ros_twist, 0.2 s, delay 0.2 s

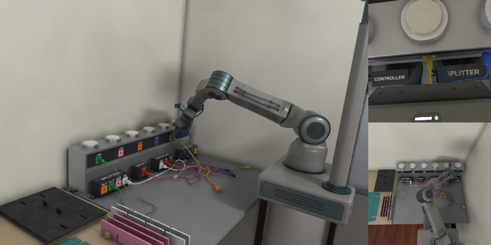R 738 -76 135, 50 1 -87, 0 -100 -1, 30. Camera -155 1229 573, 53 -82 -22, -83 -55 8

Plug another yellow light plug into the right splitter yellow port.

twist: {linear: {x: -0.133, y: -0.026, z: 0.047}, angular: {x: 0.00, y: 0.00, z: -0.41}}
gripper: {position: 0.030}
